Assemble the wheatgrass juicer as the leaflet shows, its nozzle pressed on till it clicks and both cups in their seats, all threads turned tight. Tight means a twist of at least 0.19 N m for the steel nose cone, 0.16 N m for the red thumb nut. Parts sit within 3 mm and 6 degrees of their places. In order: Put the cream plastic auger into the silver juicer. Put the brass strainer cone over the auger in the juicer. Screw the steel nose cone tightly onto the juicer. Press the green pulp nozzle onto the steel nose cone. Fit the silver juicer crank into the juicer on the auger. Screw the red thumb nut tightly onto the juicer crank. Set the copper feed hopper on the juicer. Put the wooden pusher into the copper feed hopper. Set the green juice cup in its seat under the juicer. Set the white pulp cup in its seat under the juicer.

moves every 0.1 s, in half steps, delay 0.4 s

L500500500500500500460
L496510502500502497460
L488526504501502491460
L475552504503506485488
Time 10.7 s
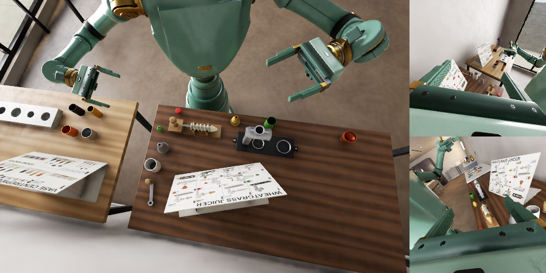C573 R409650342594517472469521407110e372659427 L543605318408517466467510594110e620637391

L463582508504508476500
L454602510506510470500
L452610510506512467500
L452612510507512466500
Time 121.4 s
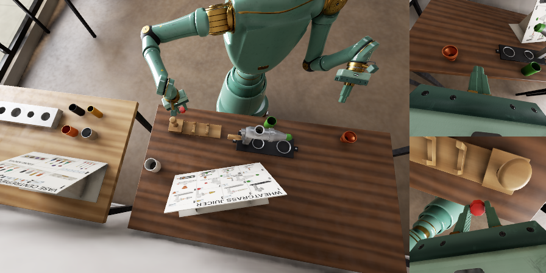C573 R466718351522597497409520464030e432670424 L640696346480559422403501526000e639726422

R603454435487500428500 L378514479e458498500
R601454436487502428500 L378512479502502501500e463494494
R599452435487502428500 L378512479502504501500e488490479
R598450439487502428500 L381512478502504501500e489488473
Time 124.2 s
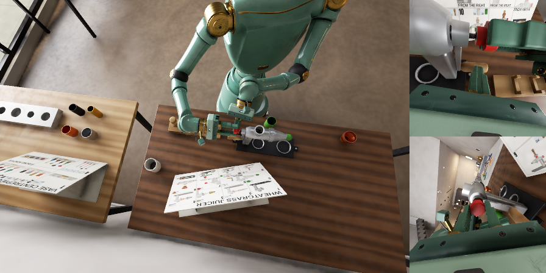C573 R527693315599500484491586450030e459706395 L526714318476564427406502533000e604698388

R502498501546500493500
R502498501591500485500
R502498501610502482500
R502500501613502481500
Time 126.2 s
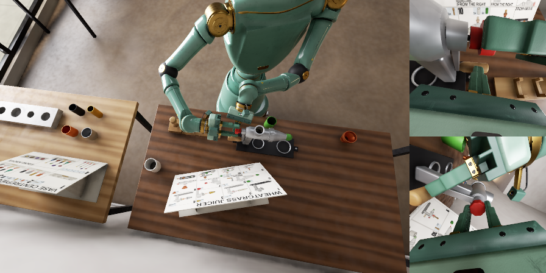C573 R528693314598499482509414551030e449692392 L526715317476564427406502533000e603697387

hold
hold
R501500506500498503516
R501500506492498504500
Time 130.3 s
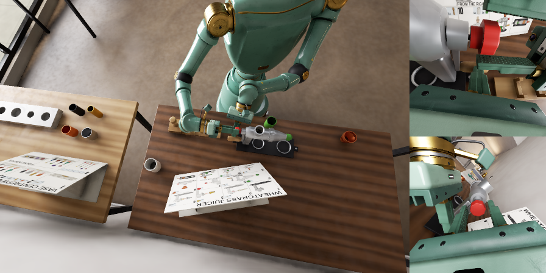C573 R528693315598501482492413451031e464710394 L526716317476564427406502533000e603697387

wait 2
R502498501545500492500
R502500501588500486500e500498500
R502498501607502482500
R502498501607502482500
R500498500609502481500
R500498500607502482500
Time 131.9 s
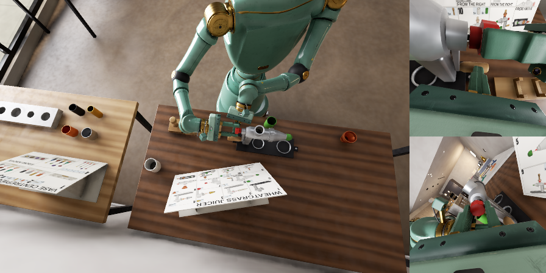C573 R528693315599500484490577437030e461707394 L526715317476564427406502533000e603697387

R500500500610502486500
R500500500611500484500
R500500503611500484500
R500500503608500485500
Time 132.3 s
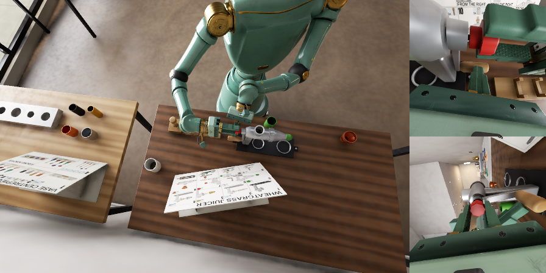C573 R528693315599499483501600499030e459705394 L526715317476564427406502533000e603697387

R500500503608500485500e487484498
R500500503609500483500
R500500503609500483500
R500500503609500483500
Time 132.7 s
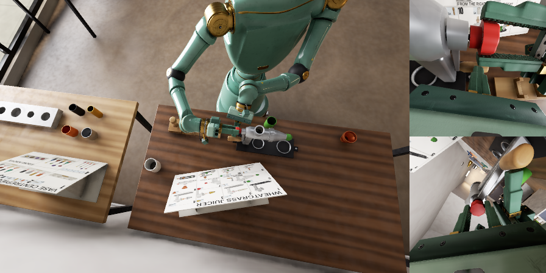C573 R528693315598500482513569571030e456702394 L526716317476564427406502533000e603697387

R500500503609500483500
R500500503609500483500
R500500503609500483500
R500500503609500483500
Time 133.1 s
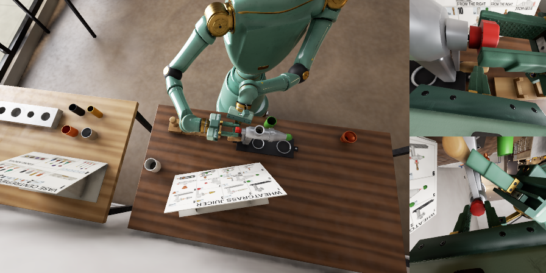C573 R528693315598500482518496598030e453698394 L525716317476564427406502533000e603697387

R500500503609500483500
R500500503602500483500e488480496
R500500503567500491500
hold
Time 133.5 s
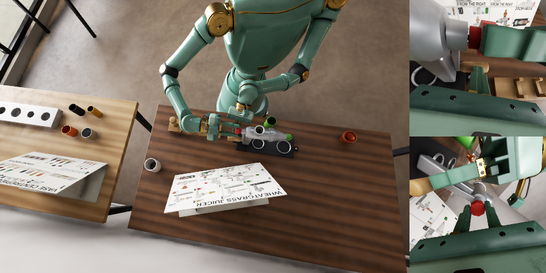C573 R528693315598500482511419558030e449691392 L525715317476564427406502533000e603697387

hold
hold
R500500503500500500516
hold
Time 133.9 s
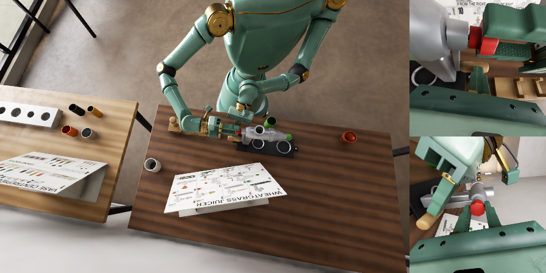C573 R528693315598500482503401513030e447688391 L526715317476564427406502533000e603697387

R500498503
hold
R500498500477500506500
R500498500433500512500
R502500501404498516500
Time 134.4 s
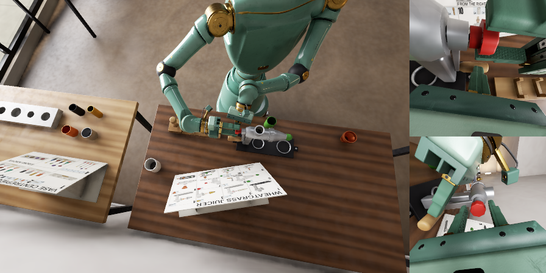C573 R528693315598500482502401513046e447689391 L526716317476564427406502533000e603697387

R500500503393498518500e517530507
R500498500391500517500
R500498500391500517500
R500500500391498517500
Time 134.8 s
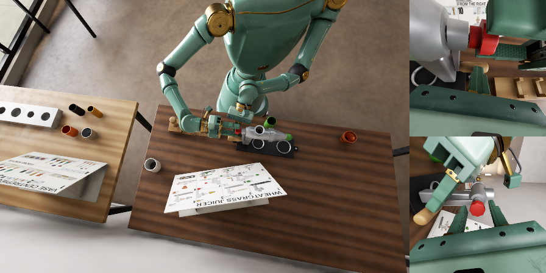C573 R528693315598501482508410542046e448691392 L526716317476564427406502533000e603697387

R500500500391498519500
R500498500393500518500
R502498501391500517500e519524504
R502500501391498517500
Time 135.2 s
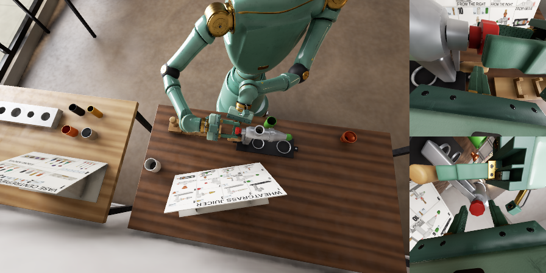C573 R528693315598500482517468593046e452696393 L526715317476564427406502533000e603697387

R500500500391498519500
R500498500393500518500
R500498503391500517500
R499498502391498517500e516518501
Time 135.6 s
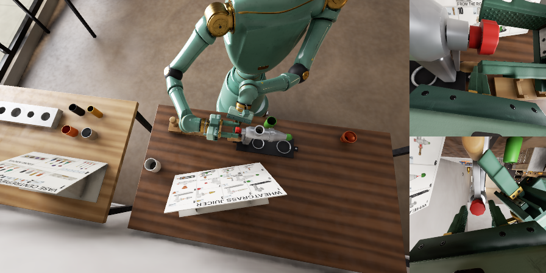C573 R528693315598500483515547587046e455701394 L526715317476564427406502533000e603697387

R500500500393498518500
R501500498393500518500
R502498501390500518500
R500498503390498518500
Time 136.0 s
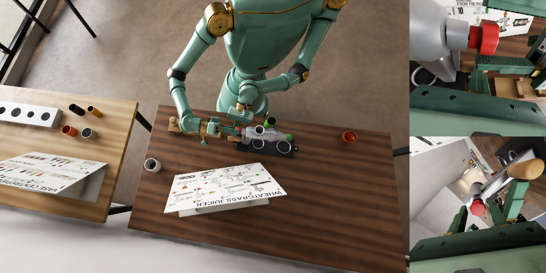C573 R528693315598500483506593537046e457703394 L526716317476564427406502533000e603697387

R502500501391498519500e514512500
R500500500393498518500
R500500500391498517500
R500498500391498517500
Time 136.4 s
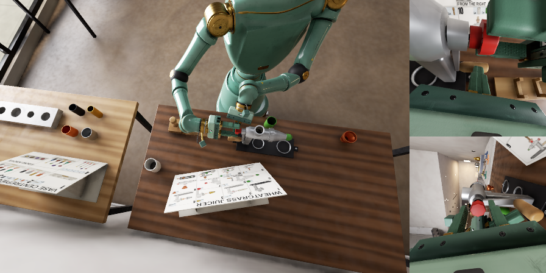C573 R528693315598501483492591460046e460706394 L526716317476564427406502533000e603697387

R500498500393498518500
R502498501391498519500
R502500501390498518500e512510501
R499500502391498517500
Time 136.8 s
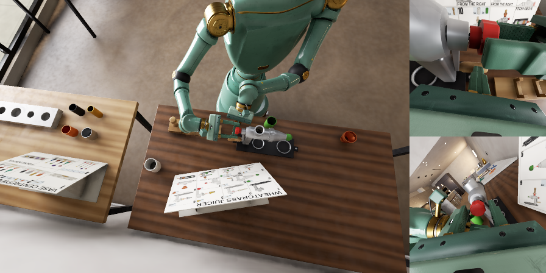C573 R528693315599501483483525405046e462708394 L526715317476564427406502533000e603697387

R500498500393498518500
R500498500416498515500
R502498501457500506500
hold
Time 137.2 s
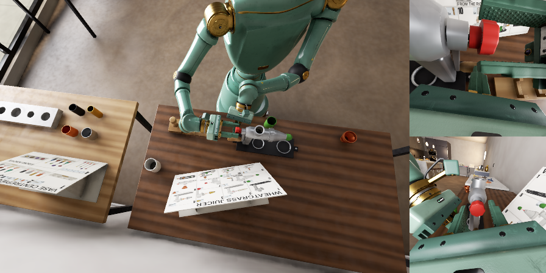C573 R528693315598501483485456412046e463709394 L526716317476564427406502533000e603697387

R500500503500500500500
R499500502502500501460
R500500500500500500460
R500498500500500500469
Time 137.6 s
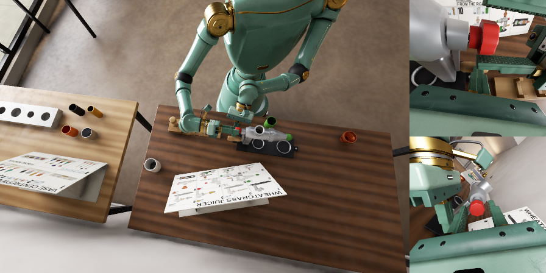C573 R528693315598501482492413451046e464710394 L526716317476564427406502533000e603697387

hold
hold
hold
hold
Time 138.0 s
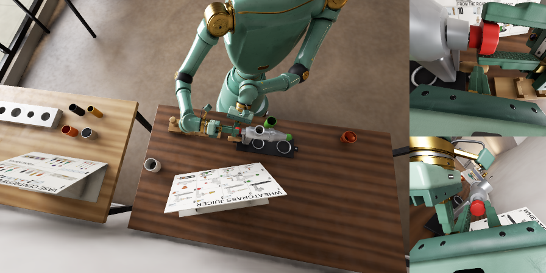C573 R528693315598501482492413451030e464710394 L526715317476564427406502533000e603697387

hold
hold
R502498501545500492500
R502498501588502486500e500500500
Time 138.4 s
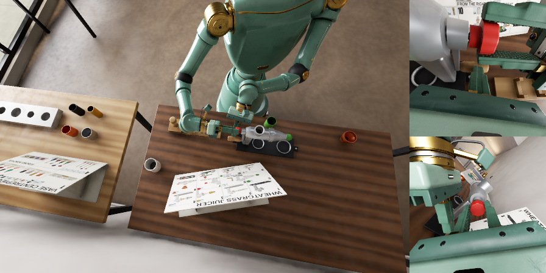C573 R528693315598501482492413451030e464710394 L526716317476564427406502533000e603697387

R502498501607502482500
R500498503606502481500
R499498502609502481500
R500498500609502481500
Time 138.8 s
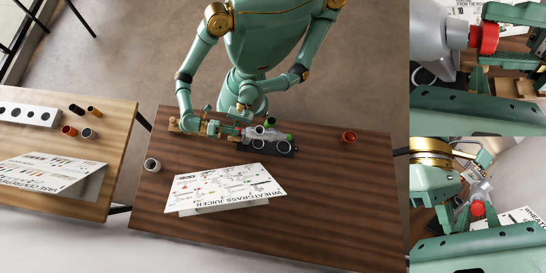C573 R528693315598501482489426433030e464709394 L526715317476564427406502533000e603697387

R500498500610502482500
R500498500607504482500
R500498500607504482500
R500498500609504483500e494496501
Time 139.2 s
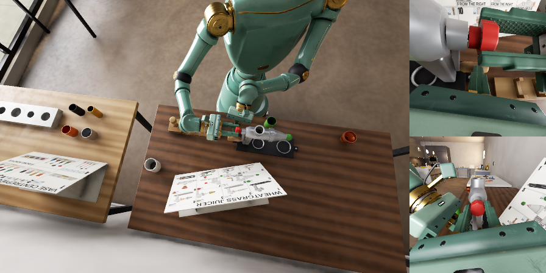C573 R528693315599501483483497401030e462708394 L526715317476564427406502533000e603697387

R500498500609502483500
R500498500608502485500
R500500500609504483500
R500500500609504483500
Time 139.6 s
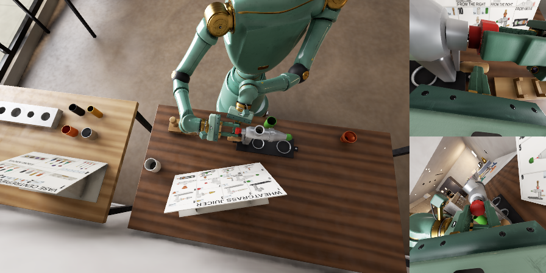C573 R528693315599500484487562422030e461707394 L526715317476564427406502533000e603697387

R499500502609502483500
R499498502611500484500
R500498503609500483500
R500498503609500483500e488486499
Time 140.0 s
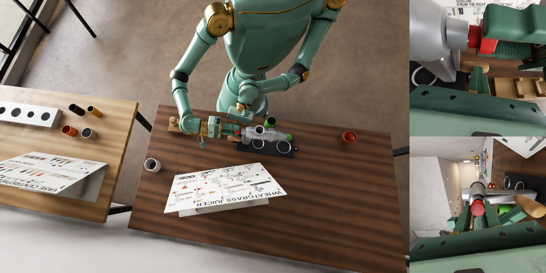C573 R528693315599500483500600500030e459705394 L526715317476564427406502533000e603697387

R500498500609502483500
R500498500609500483500
R499498502607502482500
R500498503607502482500
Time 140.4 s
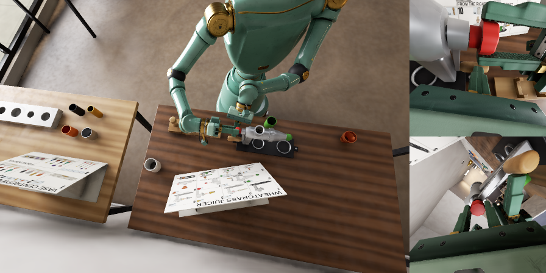C573 R528693315599500483511576564030e456702394 L526716317476564427406502533000e603697387

R500498503609502483500
R500498500609500483500
R500500500610500482500e488482496
R499500502609502483500
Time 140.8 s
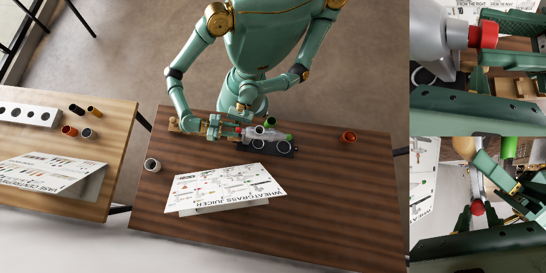C573 R528693315598500483517506598030e453698393 L526716317476564427406502533000e603697387

R500498503609502483500
R500498503601502485500
R500500503565500491500
R500500503524500497500
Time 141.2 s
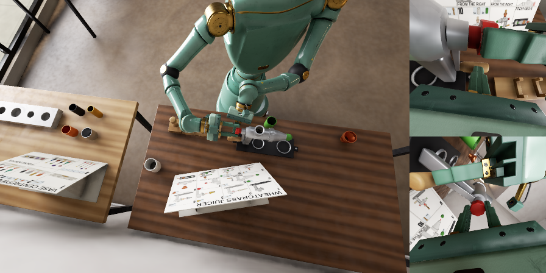C573 R528693315598500483512425565030e449693392 L526716317476564427406502533000e603697387

R500500503504500501500
hold
hold
R500498503499500502516
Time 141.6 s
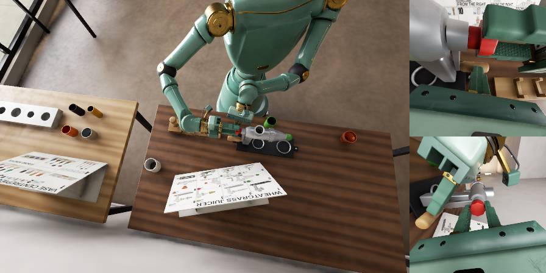C573 R528693315598500482503401513030e447689392 L526715317476564427406502533000e603697387

hold
R500498500
hold
R500500500492500501500
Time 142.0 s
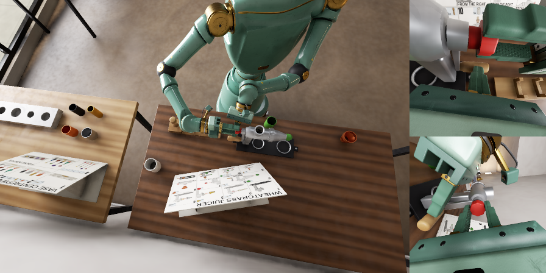C573 R528693315598500482503401513031e447689392 L526715317476564427406502533000e603697387

R499500502457500506500
R499498502418498513500
R502498501395498517500e515528506
R502500501391500517500
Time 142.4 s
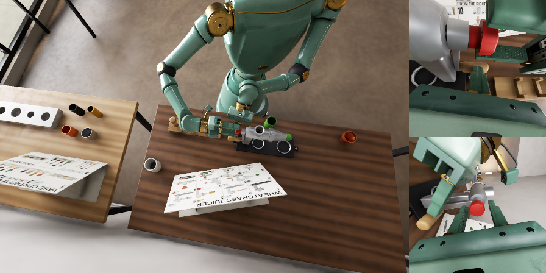C573 R528693315598501482503401513046e447689391 L526716317476564427406502533000e603697387

R500500500391500517500
R500498500390498518500
R500498500391498519500
R502500501393500518500e519526504
